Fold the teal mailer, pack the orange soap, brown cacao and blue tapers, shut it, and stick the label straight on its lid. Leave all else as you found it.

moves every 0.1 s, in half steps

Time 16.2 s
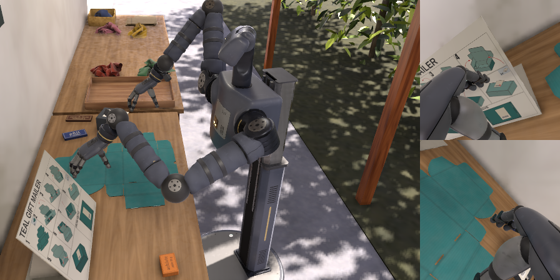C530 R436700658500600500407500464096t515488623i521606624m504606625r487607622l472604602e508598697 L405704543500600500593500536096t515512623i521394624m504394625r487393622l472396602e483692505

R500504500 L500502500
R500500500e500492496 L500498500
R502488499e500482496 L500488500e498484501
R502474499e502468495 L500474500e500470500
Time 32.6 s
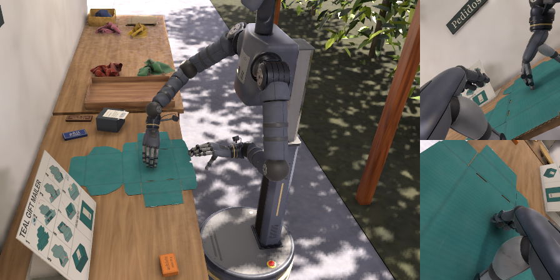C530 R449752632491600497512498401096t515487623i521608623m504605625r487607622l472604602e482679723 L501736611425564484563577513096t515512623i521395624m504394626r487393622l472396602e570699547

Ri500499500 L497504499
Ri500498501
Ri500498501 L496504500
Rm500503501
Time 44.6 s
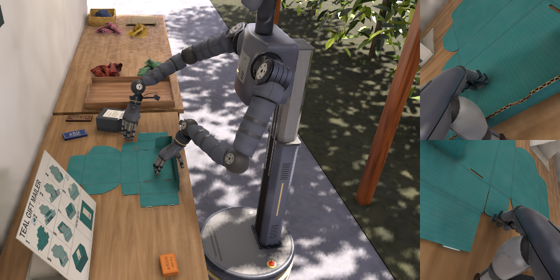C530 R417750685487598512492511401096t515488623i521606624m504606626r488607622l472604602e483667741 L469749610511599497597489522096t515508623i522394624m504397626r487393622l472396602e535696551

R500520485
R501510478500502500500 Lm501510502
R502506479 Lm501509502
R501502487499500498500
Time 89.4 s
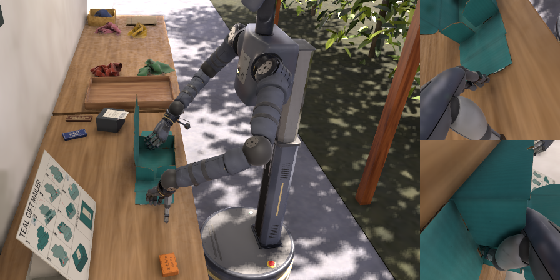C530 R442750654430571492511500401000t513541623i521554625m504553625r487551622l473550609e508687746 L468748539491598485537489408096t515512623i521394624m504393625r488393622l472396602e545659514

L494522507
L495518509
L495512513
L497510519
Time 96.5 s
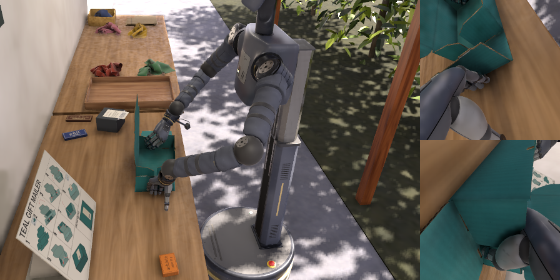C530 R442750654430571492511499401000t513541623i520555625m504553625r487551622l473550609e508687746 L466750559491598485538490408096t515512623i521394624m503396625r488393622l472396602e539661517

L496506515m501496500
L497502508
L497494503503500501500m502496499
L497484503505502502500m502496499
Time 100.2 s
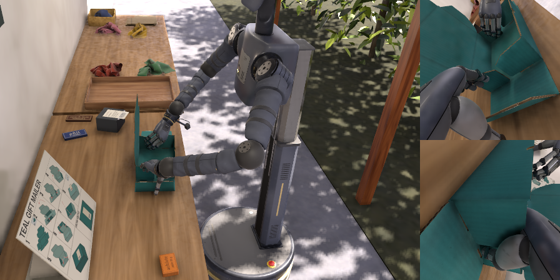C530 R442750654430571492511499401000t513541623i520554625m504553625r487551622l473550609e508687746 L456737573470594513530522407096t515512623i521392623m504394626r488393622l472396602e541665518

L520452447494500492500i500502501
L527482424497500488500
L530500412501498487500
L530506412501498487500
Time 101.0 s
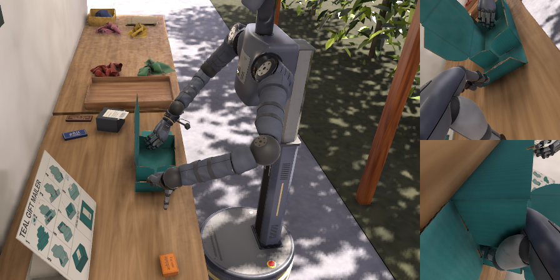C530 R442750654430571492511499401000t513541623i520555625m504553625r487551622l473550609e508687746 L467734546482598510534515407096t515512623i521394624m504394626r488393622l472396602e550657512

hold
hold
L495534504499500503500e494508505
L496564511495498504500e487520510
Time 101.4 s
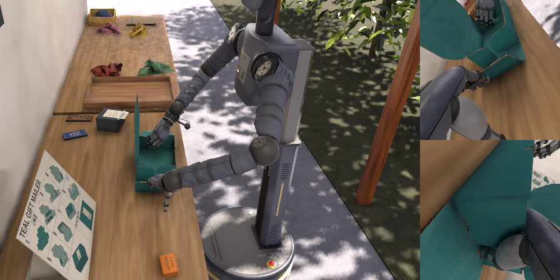C530 R442750654430571492511499401000t513541623i520555625m504553625r487551622l473550609e508687746 L467738547481598509534515407096t515512623i521394624m504394626r488393622l472396602e550658513

L497570517480496500500
L497560523467494495500
L495542537467494495500
L492528550473496499500
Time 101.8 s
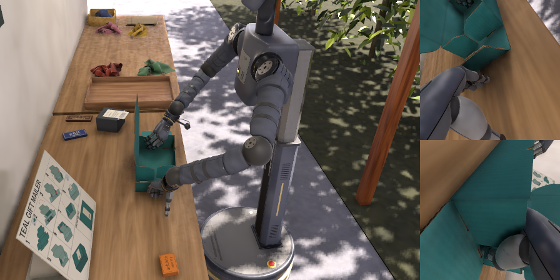C530 R442750654430571492511499401000t513541623i520555625m504553625r487551622l473550609e508687746 L467749552483598488537495407096t515512623i521394624m504394626r488393622l472396602e545660514

L491518548486498502500
L492512541
L494508531
L495506524
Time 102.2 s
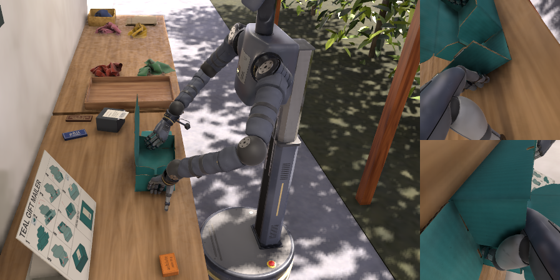C530 R442750654430571492511499401000t513541623i520554625m504553625r487551622l473550609e508687746 L466751560482597484538492408096t515512623i521394624m504394626r488393622l472396602e541660516

L496504515
L497502508503502501500
L497496503507502501500m501497499
L497488503509502500500m501496499
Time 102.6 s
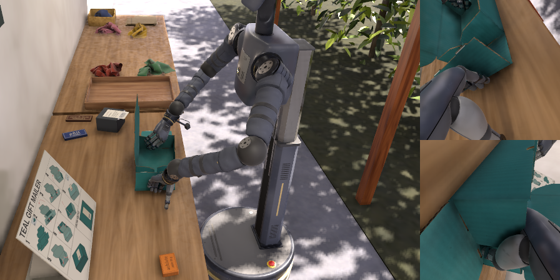C530 R442750654430571492511499401000t513541623i520554625m504553625r487551622l473550609e508687746 L466750561481597486538494408096t515512623i521395625m503396626r488393622l472396602e541661516

L496478506509502500500
L494472507509504500500m501496499
L494468511510504498500i501497499
L492466517513502494500
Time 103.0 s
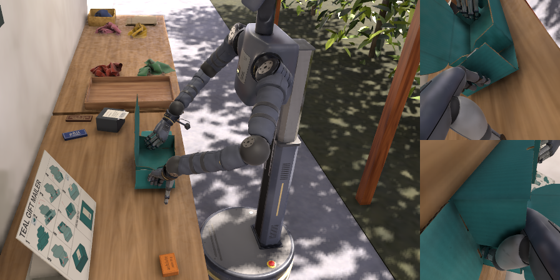C530 R442750654430571492511499401000t513541623i520554625m504553625r487551622l473550609e508687746 L465744563481598493536501407096t515512623i521397625m504393625r488393622l472396602e543659515

L491468524515502493500i501496498
L489472525515502495500i501495498m500501500
L492486517i501495498m499502500
hold
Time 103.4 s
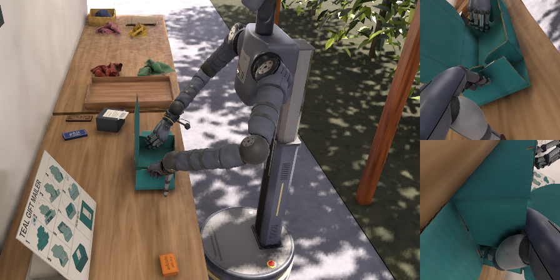C530 R442750654430571492511499401000t513541623i520555625m504553625r487551622l473550609e508687746 L465737568484599503535508407096t515512623i521397625m504393625r488393622l472396602e543659515

Li501493498
Li501493498
Li500494498
hold
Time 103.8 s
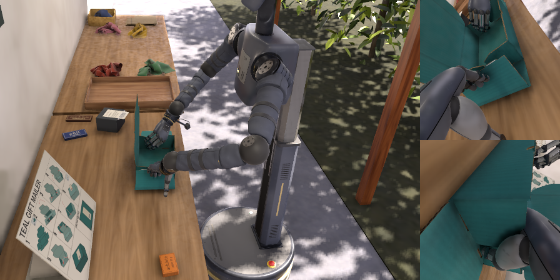C530 R442750654430571492511499401000t513541623i520555625m504553625r487551622l473550609e508687746 L465737568484599503535508407096t515512623i522392623m504393625r488393622l472396602e543659515

Li500498499
Li500499500
hold
Li499500500
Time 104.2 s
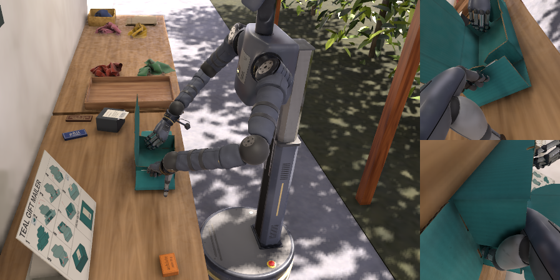C530 R442750654430571492511499401000t513541623i520555625m504553625r487551622l473550609e508687746 L465737568484599503535508407096t515512623i521393624m504393625r488393622l472396602e543659515

hold
Li500499500
Li500499500
Li501500500
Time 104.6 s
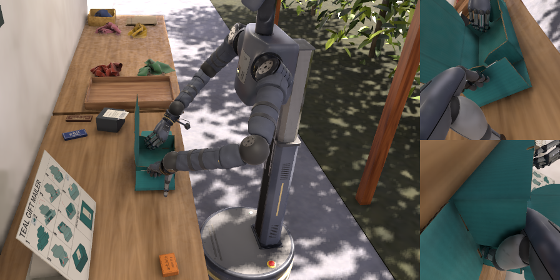C530 R442750654430571492511499401000t513541623i520555625m504553625r487551622l473550609e508687746 L465737568484599503535508407096t515512623i521393624m504393625r488393622l472396602e543659515

hold
Li500499500
hold
hold
hold
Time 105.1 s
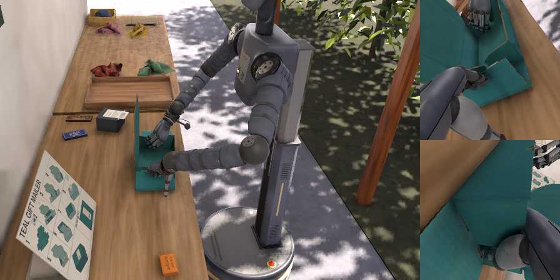C530 R442750654430571492511499401000t513541623i520555625m504553625r487551622l473550609e508687746 L465737568484599503535508407096t515512623i521394624m504393625r488393622l472396602e543659515

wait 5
Li501498499
hold
hold
Li500499500
Li501500500
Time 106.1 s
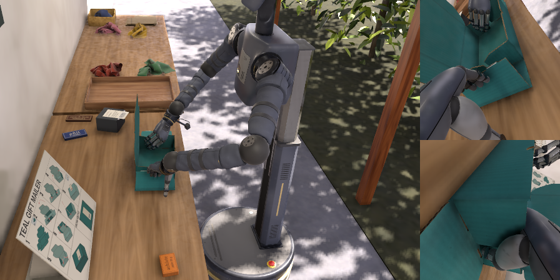C530 R442750654430571492511499401000t513541623i520555625m504553625r487551622l473550609e508687746 L465737568484599503535508407096t515512623i521394624m504393625r488393622l472396602e543659515

Li500500499
hold
Li500501500
Li500502501
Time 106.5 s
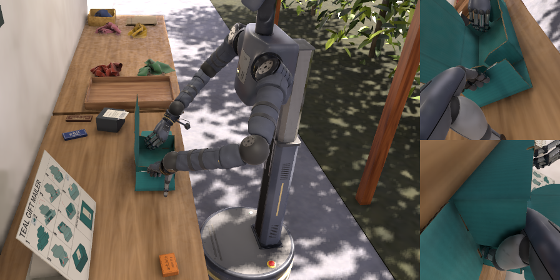C530 R442750654430571492511499401000t513541623i520555625m504553625r487551622l473550609e508687746 L465737568484599503535508407096t515512623i521395623m504393625r488393622l472396602e543659515

Li500504502
Li500505502
Li500505502
Li500504501
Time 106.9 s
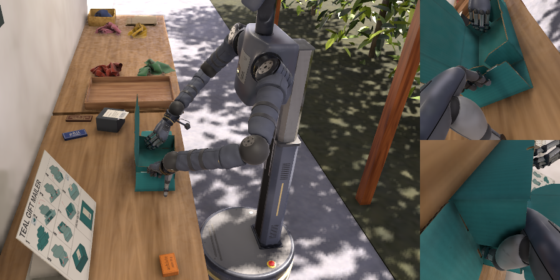C530 R442750654430571492511499401000t513541623i520555625m504553625r487551622l473550609e508687746 L465737568484599503535508407096t515512623i521400626m504393625r488393622l472396602e543659515

Li500498500
Li500493498m501500501
L497498497505502502500i500493498
L493480490518502505500i500494498
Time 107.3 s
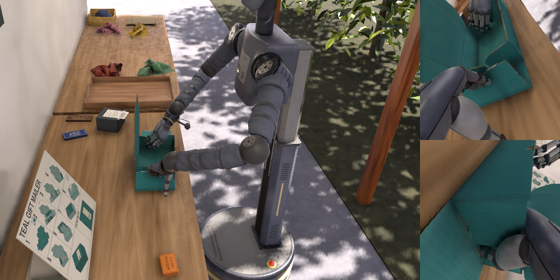C530 R442750654430571492511499401000t513541623i520555625m504553625r487551622l473550609e508687746 L465737568483598504535510407096t515512623i521398625m504394625r488393622l472396602e543659514

L490474487530504508500i500495498
L482488490544506511500e511530510
L476508504553506511500i500499500
L469524523557508509500
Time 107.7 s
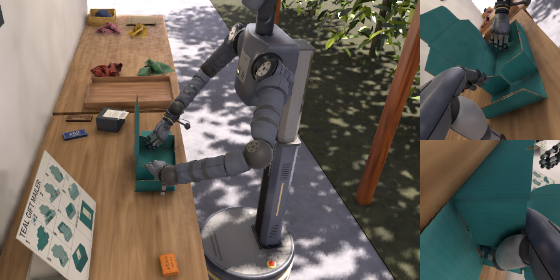C530 R442750654430571492511499401000t513541623i520555625m504553625r487551622l473550609e508687746 L462733567477591534529540413096t515512623i521393623m504394626r488393622l472396602e546666517

L473538536552508509500i500501501e471596572
L484544542544504511500e481594579
L497544541530502508500e490576570
L497534537518502505500e493550553
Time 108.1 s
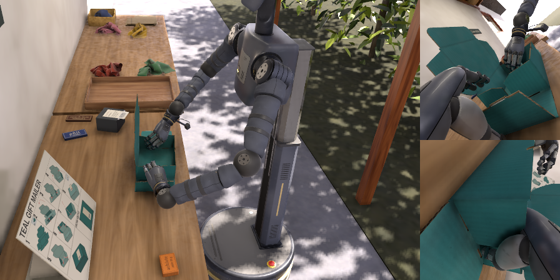C530 R442750654430571492511499401000t513541623i520555625m504553625r487551622l473550609e508687746 L458740577472573563522569430096t515512623i521395625m504394626r488393622l472396602e541685533

L493522534510500502500e496530535
L492514530e502518519
L495512524t500501500e505512511
L496510521
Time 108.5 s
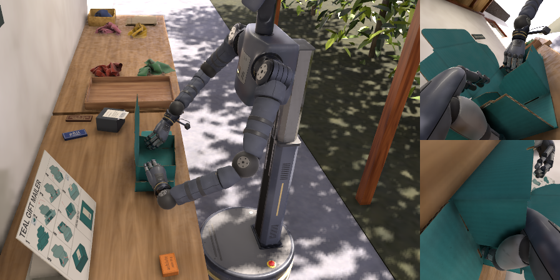C530 R442750654430571492511499401000t513541623i520555625m504553625r487551622l473550609e508687746 L458741583471570566521572433096t513511623i521396625m504394626r488393622l472396602e541690538

L495504518t502502500
L498494514504500500500t503501500
L497482512505502502500
L498472514503506501500t504496502
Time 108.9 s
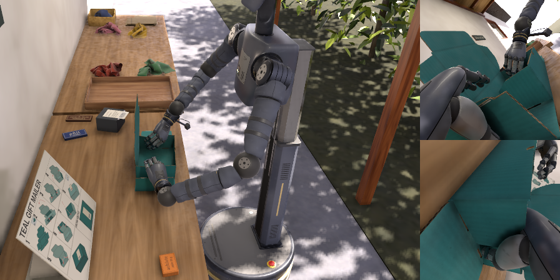C530 R442750654430571492511499401000t513541623i520554625m504553625r487551622l473550609e508687746 L458739585471569567520572434096t513517621i521396625m504394626r488393622l472396602e542690538

L498474514502508499500t505494503
L496488511t505492503
Lt505491503
Lt504490504
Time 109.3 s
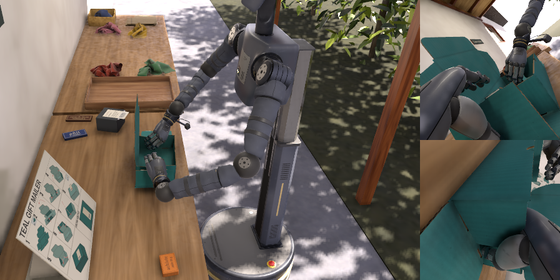C530 R442750654430571492511499401000t513541623i520554625m504553625r487551622l473550609e508687746 L458735586473569568517573433096t514517621i521396625m504394626r488393622l472396602e542689537

L498502505t504490504
Lt504490504
Lt504490504
Lt504490503
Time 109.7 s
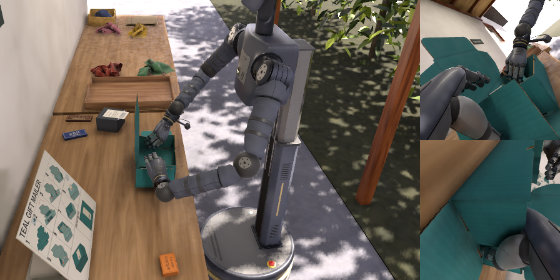C530 R442750654430571492511499401000t513541623i520554625m504553625r487551622l473550609e508687746 L458735586473569568517573433096t515515622i521396625m504394626r488393622l472396602e542689537

L497502508t504489503
L496492515498504496500
L496482521494506496500
L494478531489504496500t505490504
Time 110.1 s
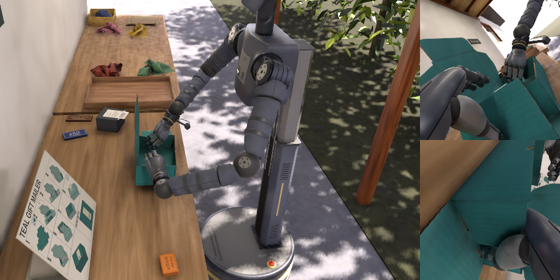C530 R442750654430571492511499401000t513541623i520554625m504553625r487551622l473550609e508687746 L458733587475570567517571432096t515513622i521396625m504394626r488393622l472396602e542688536

L492478536487502495500t506491503
L491482543484500494500t505493502e495478480
L492488545484498494500t503494501
L491494548484498494500
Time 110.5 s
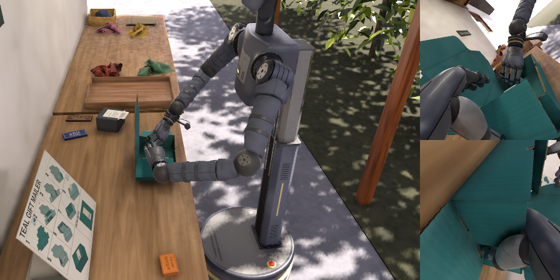C530 R442750654430571492511499401000t513541623i520554625m504553625r487551622l473550609e508687746 L457729594478578558518562424096t517511623i521396625m504394626r488393622l472396602e541683531

L492498550484500494500t502495501
L492502550489500494500
L494504540494500496500
L498498510506500499500t501497501
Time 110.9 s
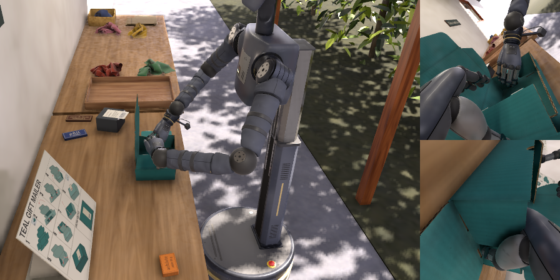C530 R442750654430571492511499401000t513541623i520555625m504553625r487551622l473550609e508687746 L455726603481586548521551417096t516508623i521395625m504394626r488393622l472396602e537681531

L502492475517500503500t501499501
L506498440522498505500t501500501
L508510415525496506500t499503500e532508494
L509524413526496508500t498504499e525512502
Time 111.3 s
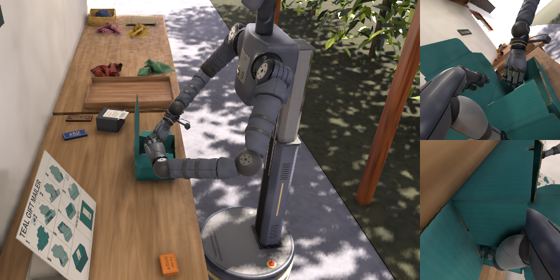C530 R442750654430571492511499401000t513541623i520555625m504553625r487551622l473550609e508687746 L457725592477577559520563425096t517509624i521395625m504394626r488393622l472396602e543683530

L507534422523494507500e514516511
L503540448515494504500e504516514
L498538470507496501500
L495526489502498499500
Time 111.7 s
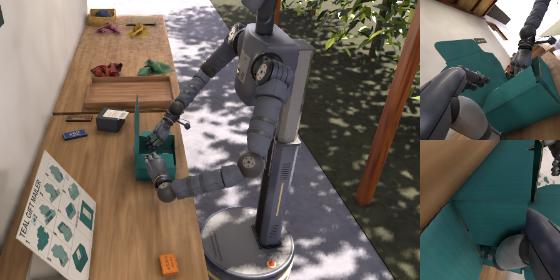C530 R442750654430571492511499401000t513541623i520555625m504553625r487551622l473550609e508687746 L458732580471568567519573435096t515512623i521395625m504394626r488393622l472396602e544686533

L495512498
hold
hold
L497504512499506498500t500496501i500504501m500504500r500504500l501520507
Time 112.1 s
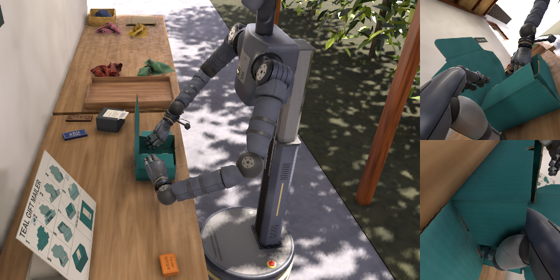C530 R442750654430571492511499401000t513541623i520554625m504553625r487551622l473550609e508687746 L458733580471568567520573435096t515512623i521395625m504394626r488393622l472396602e544687534

L498504525499512498500t500488502i500512501m500512500r500512500l501529507
L497504532499516498500t499489501r500512500l501525505
L494504536497516499500t499488500i500508499m499511500r500512500l500516501
L495506537495516498500t500491499i500508499m499511499r500512500l500506500
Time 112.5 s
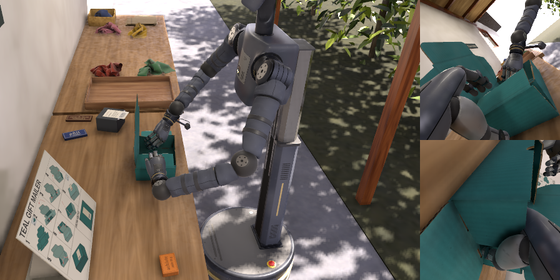C530 R442750654430571492511499401000t513541623i520554625m504553625r487551622l473550609e508687746 L459733586479569569513572432076t515499625i521408626m504406626r488407622l473426609e539687536

L496508535495514498500t500490500i500510500m500512500r500512500l500504500
L496508530495514498500t500489500i500511500m500512500r500512500l500502500
L494506527496514500500t500488500i500511500m500512500r500512500
L494506525495510498500t500490500i500512500m500512500r500512500
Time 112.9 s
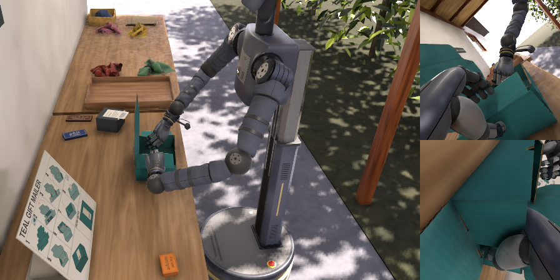C530 R442750654430571492511499401000t513541623i520554625m504553625r487551622l473550609e508687746 L459733594488572568505569428044t515483624i521424626m504424625r488425622l473430609e534687539

L495508522493506499500t500490500i500511500m500511500r500505500
L495510518493502499500t500491500i500506500m500505500r500505500
L495510518495500498500t500499500i500501500m500500499r500505500l500502500
L495508518t501494498i500502499m500500499e497496499
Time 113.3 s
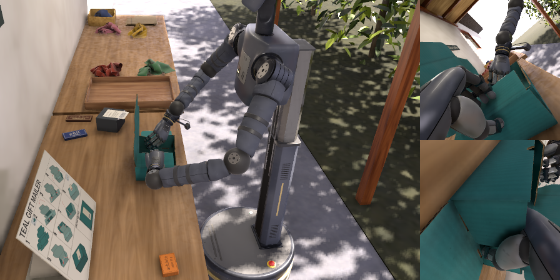C530 R442750654430571492511500401000t513541623i520554625m504553625r487551622l473550609e508687746 L458734596489576565505565424034t515480625i521431626m504431625r488433622l473431609e533687539

L496508520
L495508518497500499500t501494499
L496508515493500499500
R498532510 L494508511488500499500
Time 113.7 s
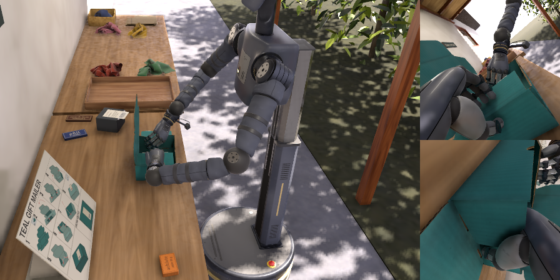C530 R442750654430571492511499401000t513541623i520554625m504553625r487551622l473550609e508687746 L458735598489578561506562422032t515479624i521433625m504431625r488434622l473432609e533686538

L496510511484500498500
L496514511475498498500
L494520511467498500500
L494524511460496503500
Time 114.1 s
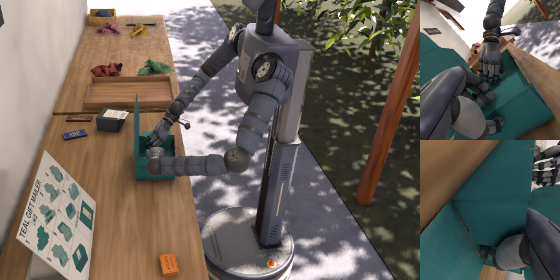C530 R442750654430571492511499401000t513541623i520555625m504553625r487551622l473550609e508687746 L458736599489589543506544411031t515478624i521432625m504431625r488434622l473432609e532683535

L493526510454496505500t500497500
L493530508454494510500e486468478
L491532504456494515500
L489530500463494521500
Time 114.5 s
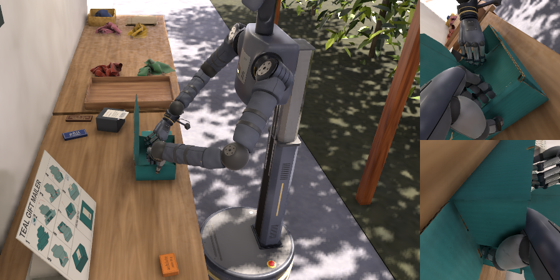C530 R442750654430571492511499401000t513541623i520555625m504553625r487551622l473550609e508687746 L457741599479597512508514401030t516477624i521432625m504431625r488434622l473432609e530677531

L488528497470492527500t499499500
L484526494477492532500
L482526495482494534500t500496499i500505499m500503500r500503500l500503500
L483524497489498538500r500504500
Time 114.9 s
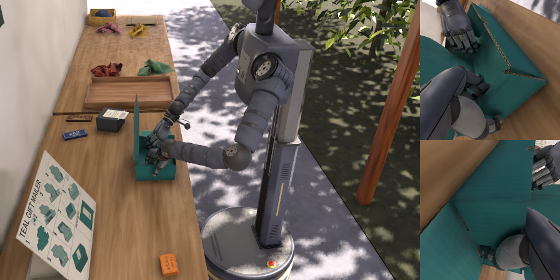C530 R442750654430571492511499401000t513541623i520555625m504553625r487551622l473550609e508687746 L453745598456590496511501401026t515474623i521433625m504433625r488436622l473434609e532677529

L483522497493500538500t501496500i500505500l500503500
L488516497495500524500t500496500i500505500m500502500
Lt500495499i500506499m500502500r500501500l500502500
Lt500493499i500507499m500503500r500502500l500503500
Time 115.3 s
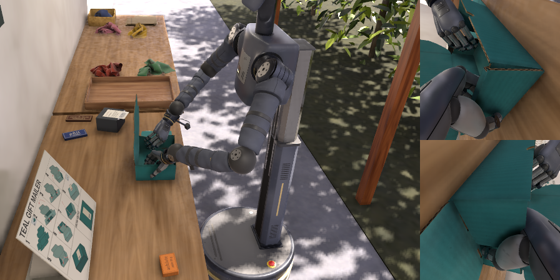C530 R442750654430571492511499401000t513541623i520555625m504553625r487551622l473550609e508687746 L451746597443582494511500401021t516471623i521435625m504435625r488438622l473436609e536679530

R496506500500500500500 L496504500t500492498i500507498m500503499r500503500
Lt500491498i500508498m500503499l500502500
Lt501491498m500503500r500502500l500502500
hold
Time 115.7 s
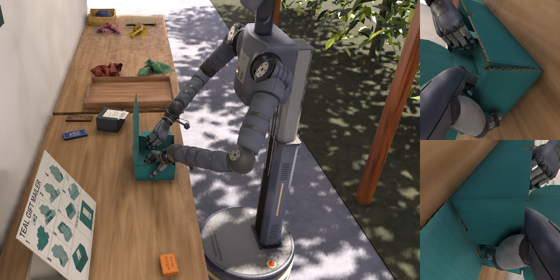C530 R442750653430571491511499401000t514541623i521555625m504553625r487551622l473550609e508686746 L451746597443582493511500401016t515469623i521438625m504438624r488441622l473439609e536679530

L501504502t501491498i499507499m500502500r500502500
Lt501492498l500502500
R502518505 L496508502500500509500t501496499i499504499m500501500
R505532511502502499500 L492514501499500522500t501498500i500502500m500500501
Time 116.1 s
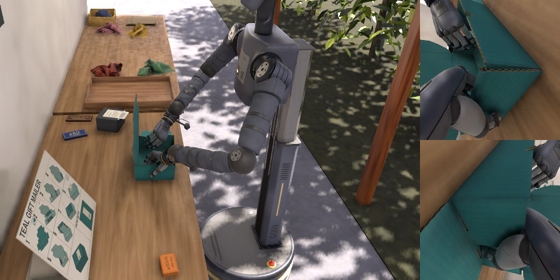C530 R442750654429570491511499401000t513541623i521555625m504553625r487551622l473550609e508687746 L451747597439579493511500401016t515470624i521439625m504440625r488442622l473442609e537680530

R506536513 L492514501499500522500t500499500i500501500m500499501
R505536511504502498500 Lt500499500m500499500r500501500
Lt500499500i500501500
hold
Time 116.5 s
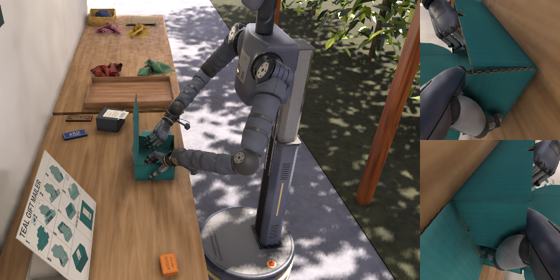C530 R442750654430571492511499401000t513541623i520555625m504553625r487551622l472551610e508687745 L450747598433574493511501401019t515472624i521438626m504439625r488443622l473442609e540682531

Lt500499500i500501500
Rt504518492r501497499
Rt505525488i499485493m501493496r501496498 L496506495t501490497i500505498m500502499
Rt506526487i499484493m501492496 L497506493t502480494i500510497m500504499r500502499
L498504490t503472489i499515494m501507497r500503499
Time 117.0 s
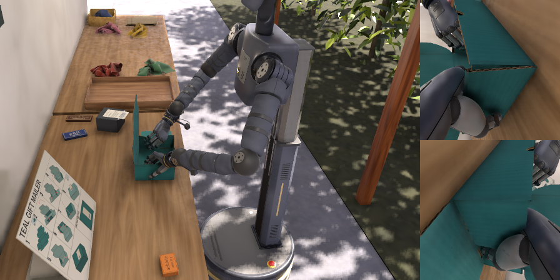C530 R442751654430571492511499401000t512542623i519555625m504553625r488551622l472551610e508687746 L450748597433574493511501401013t515468623i521439625m504440624r488443622l473442609e540682530

L498500490r500505498
L498498490i499516494m500508497r501506498l500501500
L496498491t503478491r501507497
L496496491i500517494l500501500
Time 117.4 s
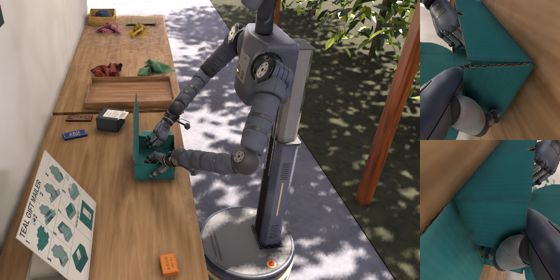C530 R442751654430571492511499401000t512542623i518555625m504553625r488551622l472551610e508687746 L450747596433574494510501401010t515465622i521439625m504440624r487442622l473442609e540681529

hold
L495498489
hold
hold
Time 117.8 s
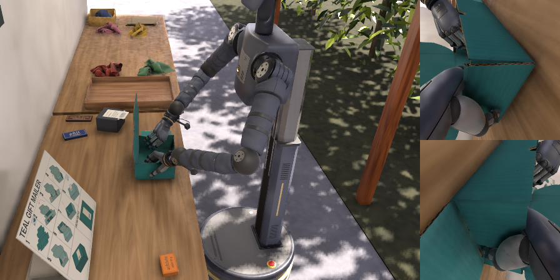C530 R442751654430571492511499401000t512542623i518555625m504553625r488551622l472551610e508687746 L450746596434575494510501401009t516464623i522440625m504441625r487442622l473442609e540680529

L495510489
L495518489
L496524491
L494528492
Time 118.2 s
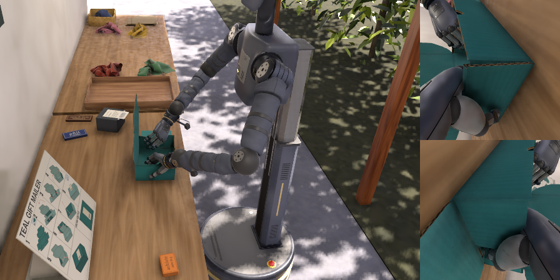C530 R442751654430571492511499401000t512542623i518555625m504553625r488551622l472551610e508687746 L450748596433574494510501401009t516464623i522441625m504441624r487442622l473443609e539681529

L496536491
L496542491t503477491m501506498r501504499l500501500
L495542489
L497542488
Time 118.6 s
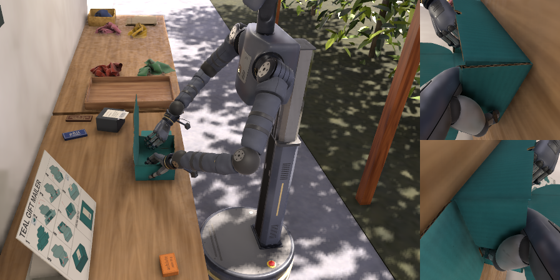C530 R442751654430571492511499401000t512542623i518554625m504553625r488552622l472551610e507686745 L450748596432573494511502401008t514465622i522441625m504442624r488442622l473443609e539680530

R501534508 L496542491496500495500
hold
hold
R502534505t506523489i502486494m500493496r501496498 L497544488t503479492i499513495l500501500
Rt505519492i502488495m500494497r500497499 L496546491t503483494i499511496m500504499r500503499
